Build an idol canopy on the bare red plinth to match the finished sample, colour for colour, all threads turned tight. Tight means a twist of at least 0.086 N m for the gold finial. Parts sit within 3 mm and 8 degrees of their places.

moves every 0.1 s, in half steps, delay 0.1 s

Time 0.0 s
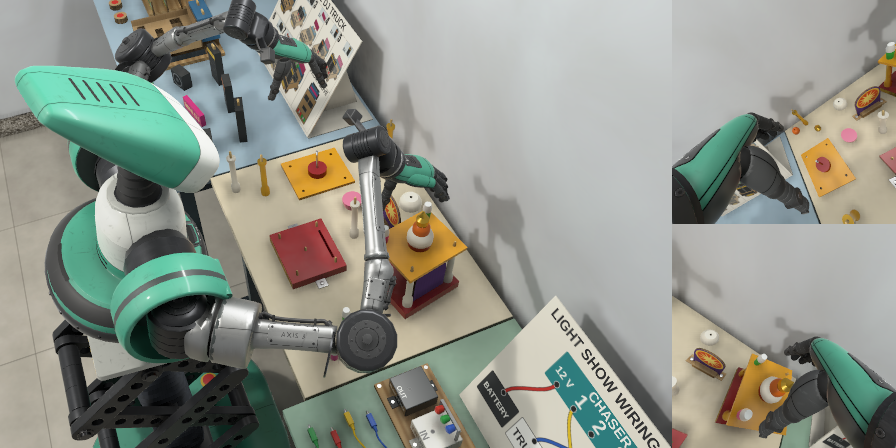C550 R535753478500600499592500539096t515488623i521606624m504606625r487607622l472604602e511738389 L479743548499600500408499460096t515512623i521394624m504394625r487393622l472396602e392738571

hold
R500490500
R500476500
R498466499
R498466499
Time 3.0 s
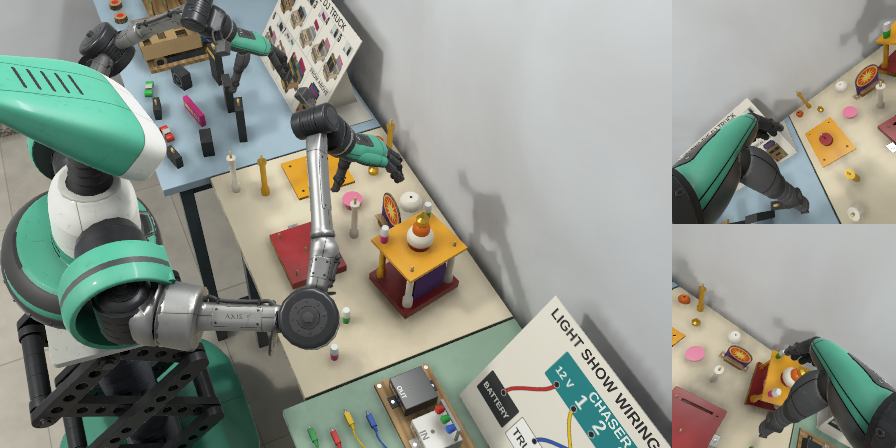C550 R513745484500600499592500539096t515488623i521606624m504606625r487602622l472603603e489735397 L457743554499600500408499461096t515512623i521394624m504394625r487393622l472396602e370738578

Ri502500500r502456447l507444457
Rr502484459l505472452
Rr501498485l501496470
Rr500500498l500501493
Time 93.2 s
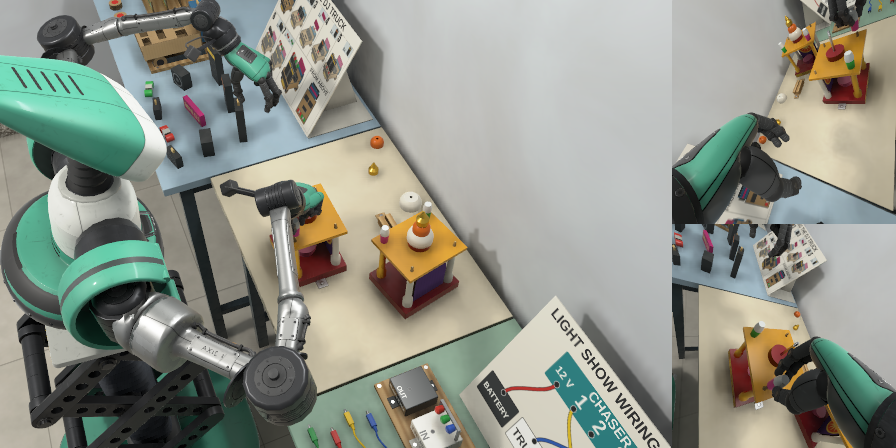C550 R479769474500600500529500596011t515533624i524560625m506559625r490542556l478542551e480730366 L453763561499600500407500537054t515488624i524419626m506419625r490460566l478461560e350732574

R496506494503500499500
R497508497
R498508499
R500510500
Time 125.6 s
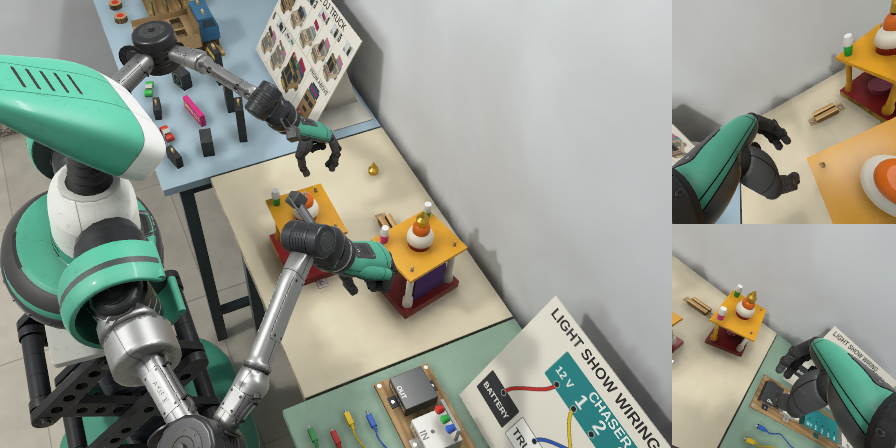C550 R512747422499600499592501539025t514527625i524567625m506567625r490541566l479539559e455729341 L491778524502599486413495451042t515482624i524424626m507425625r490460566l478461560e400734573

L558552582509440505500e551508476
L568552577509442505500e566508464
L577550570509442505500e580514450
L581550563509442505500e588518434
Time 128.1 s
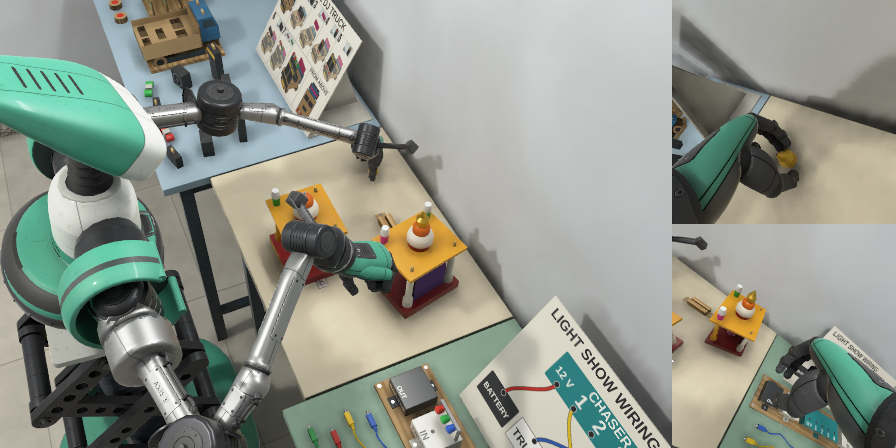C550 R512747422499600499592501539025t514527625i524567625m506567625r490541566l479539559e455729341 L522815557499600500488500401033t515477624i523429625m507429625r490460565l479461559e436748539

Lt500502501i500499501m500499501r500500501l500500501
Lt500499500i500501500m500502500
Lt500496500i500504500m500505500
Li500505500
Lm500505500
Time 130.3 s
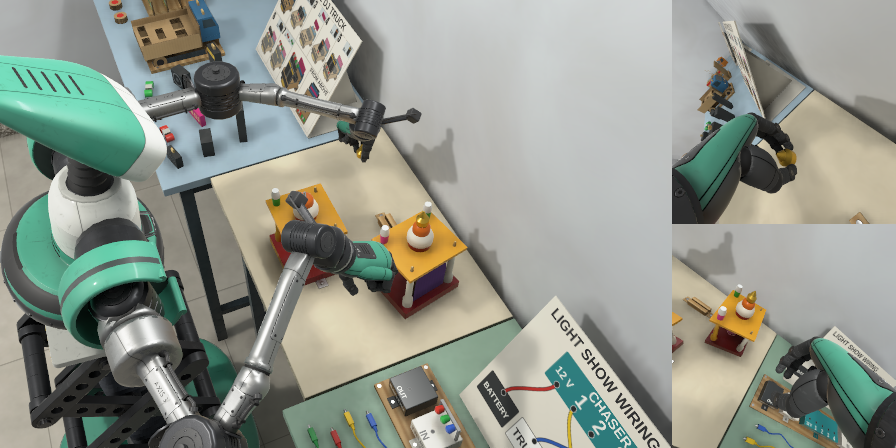C550 R512747422499600499592501539025t514527625i524567625m506567625r490541566l479539559e455729341 L513785541500600500526500403017t516470624i524437625m506437625r491460558l479461553e438735539

L449452416499468502500e503410473
L449452418499466502500e500410464
L447452417499466504500r500498499l500499499e498420459
Re502500501 L447450417499466504500e495426456
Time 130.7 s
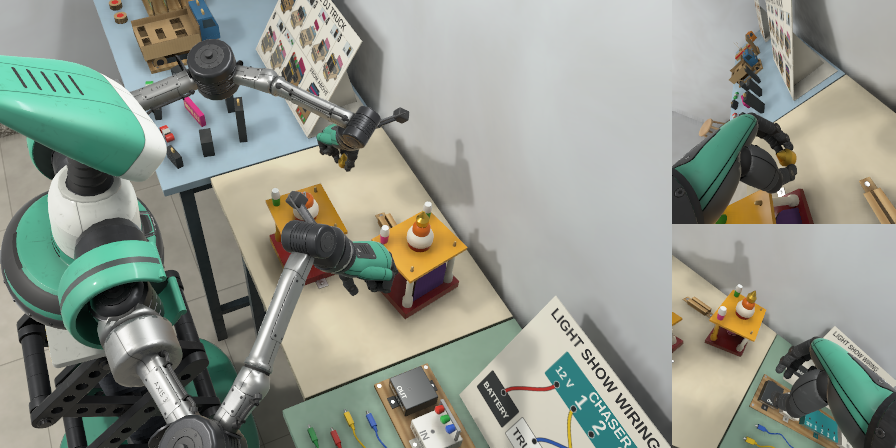C550 R512747422499600499592501539025t514527625i524567625m506567625r490541566l479539559e455729341 L502775523500600500548500412017t516470624i524437625m506437625r490459557l479460552e438718534

L447454415497466501500e495436454
L449452416497466501500e492440452
L450454420499468502500e484434443
L454460426499472502500e474420418
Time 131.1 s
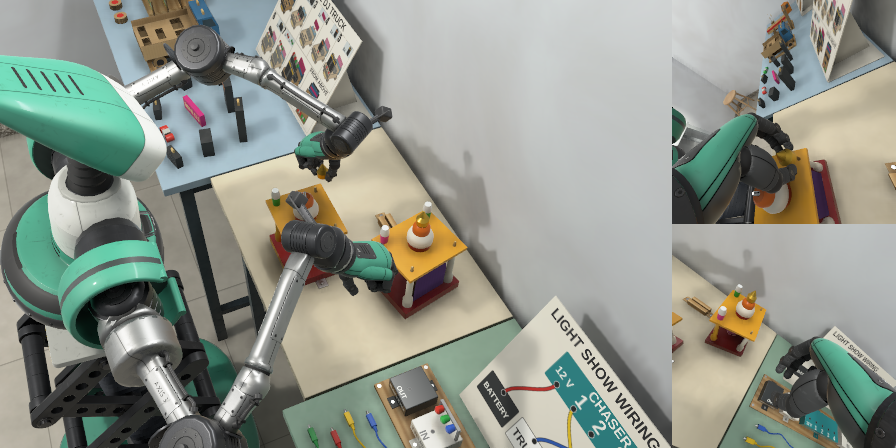C550 R512747422499600499592501539025t514527625i524567625m506567625r490541566l479539559e455729341 L491764504500600500568500427017t516470624i524437625m506437625r490457556l478459551e436703525

L467478444499478502500e471434420
L481492465497484501500e480462444
L490498486497492501500e490482473
hold
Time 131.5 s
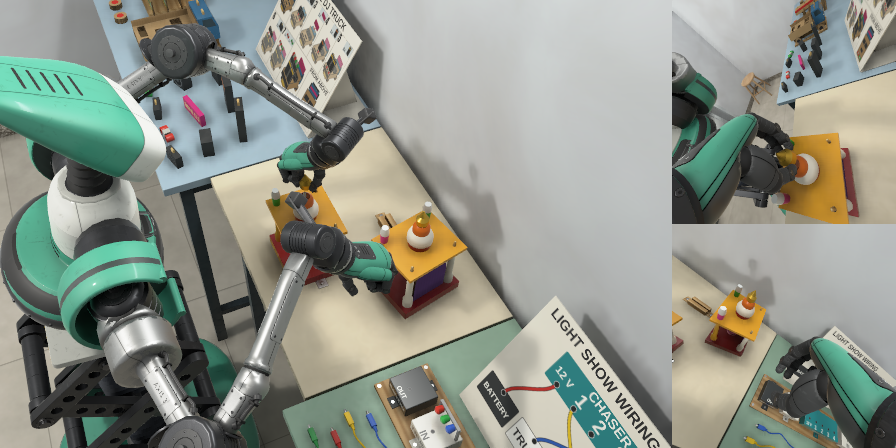C550 R512747422499600499592501539025t514527625i524567625m506567625r490541566l479539559e455729341 L484759492499600500580500439017t516470624i524437625m506437625r490457556l478459551e431689510

L500500500
hold
hold
hold
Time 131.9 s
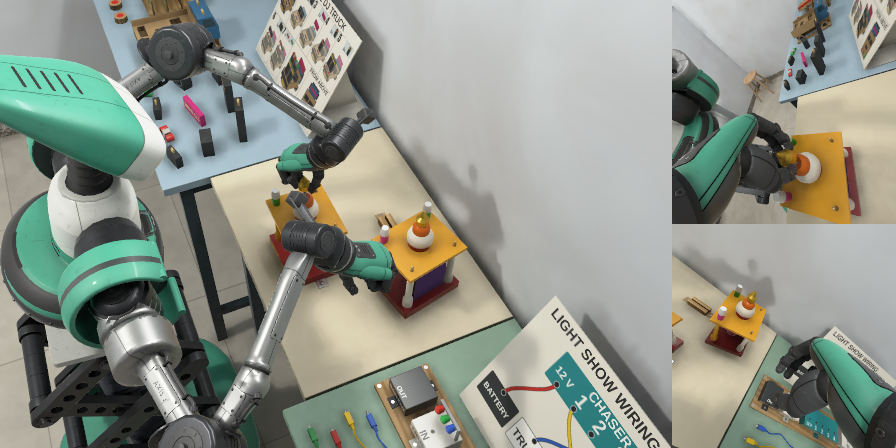C550 R512747422499600499592501539025t514527625i524567625m506567625r490541566l479539559e455729341 L484759492499600500580501440017t516470624i524437625m506437625r490457556l478459551e431689509

L501502498498500499500
L501506498496500501500
L499508497496500501500
L500506500
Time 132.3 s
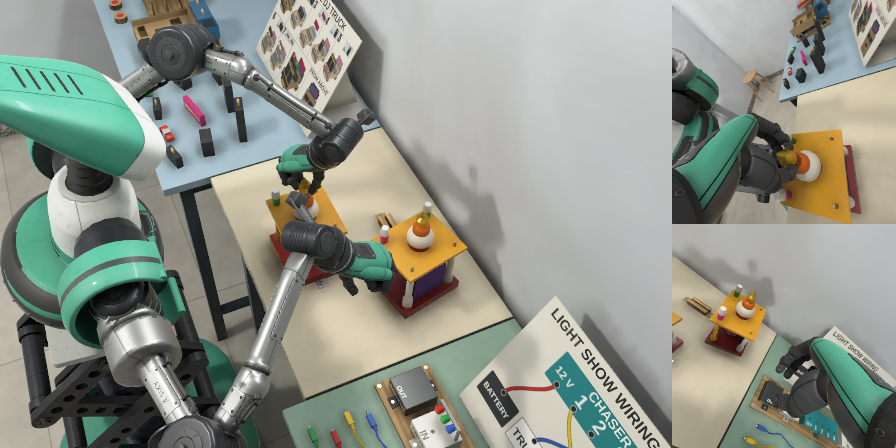C550 R512747422499600499592501539025t514527625i524567625m506567625r490541566l479539559e455729341 L484759491499600498580500440017t516470624i524437625m506437625r490457556l478459551e431689509

L500508500
L500510500
hold
hold
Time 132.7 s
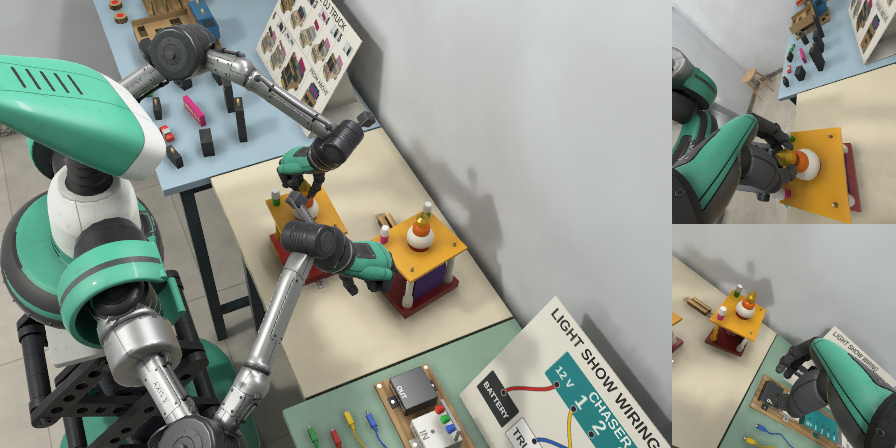C550 R512747422499600499592501539025t514527625i524567625m506567625r490541566l479539559e455729341 L484761491499600497580499440017t516470624i524437625m506438625r490457556l478459551e432690510

L500506500
hold
hold
L500500500
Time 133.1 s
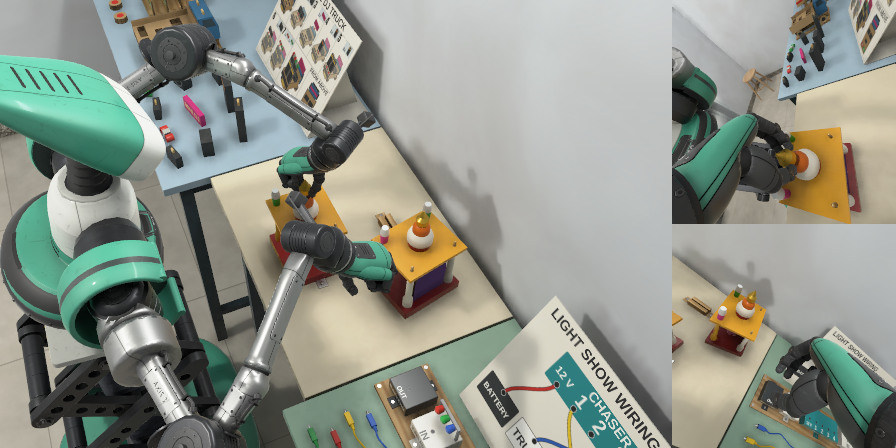C550 R512747422499600499592501539025t514527625i524567625m506567625r490541566l479539559e455729341 L484761491499600497580499440017t516470624i524438625m506438625r490457556l478459551e432690510

L500494500
hold
L497498501501500498500
L496506501
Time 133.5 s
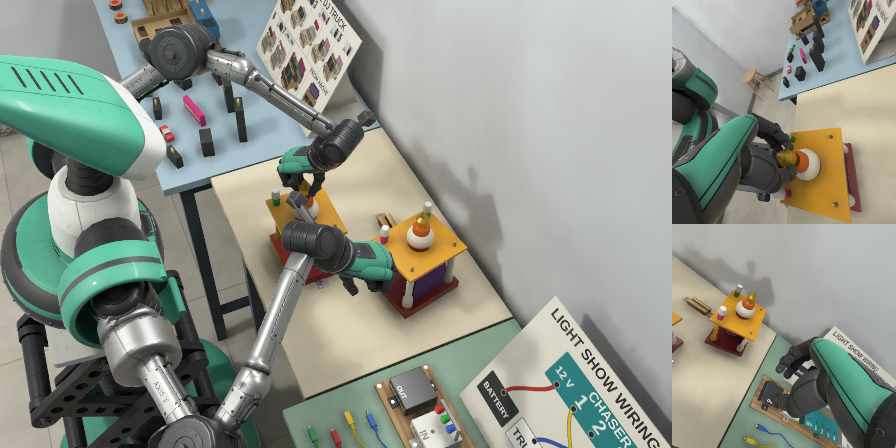C550 R512747422499600499592501539025t514527625i524567625m506567625r490541566l479539559e455729341 L484760491499600497580499440017t516470624i524437625m506438625r490457556l478459551e432690510

L497510501
hold
L500502500
L500500500
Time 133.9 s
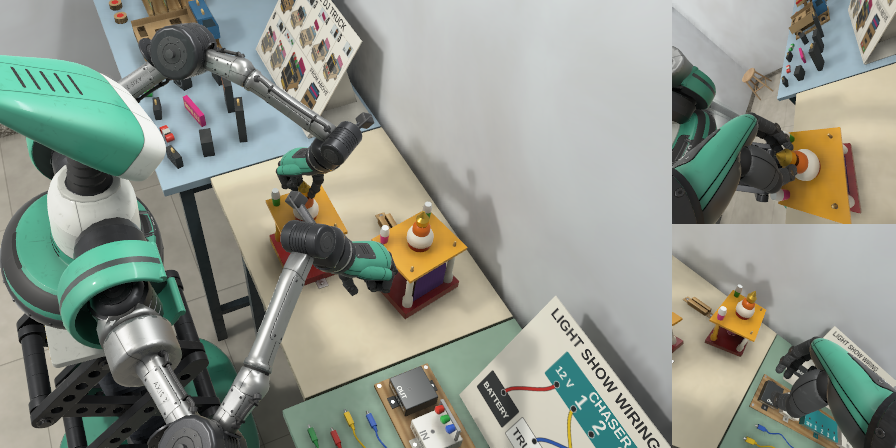C550 R512747422499600499592501539025t514527625i524567625m506567625r490541566l479539559e455729341 L484762491500600498580499440017t516470624i524437625m506438625r490457556l478459551e432690510

hold
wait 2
L500502500499500502500t501483495i497509497l500499500
L500504500499502504500
L500504500501506503500
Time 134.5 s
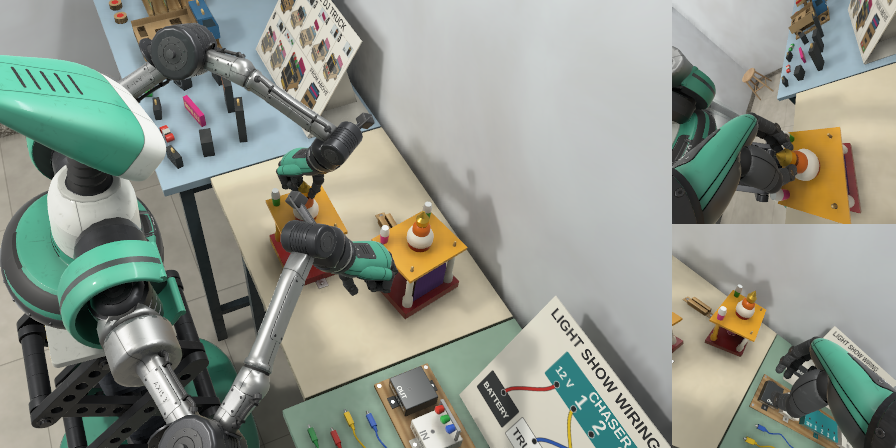C550 R512747422499600499592501539025t514527625i524567625m506567625r490541566l479539559e455729341 L484762491499600497580499440017t516470624i524437625m506438625r490457556l478459551e432690510

L498502499502514501500e501504509
L498502499500548500500e502510535
L500504500500586500500e501518562
L500502500500602500500
